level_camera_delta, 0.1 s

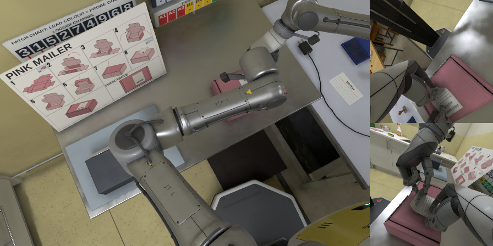R 247 889 425, 9 96 -26, -93 -1 -36, 8, tips 16 33 134, 16 68 136, 7 47 80, -11 44 72. L 225 871 359, 12 80 58, -37 -51 78, 1, tips 17 -39 134, 18 -64 136, 7 -48 69, -12 -46 61. Base. Camera 975, 0 96 28, 100 0 0

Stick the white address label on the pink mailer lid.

R502518497499500500520t498488502i497516502m501500500r500500500 L502488491500500500508t499507501i499494497m500503506r500501506 B500500500
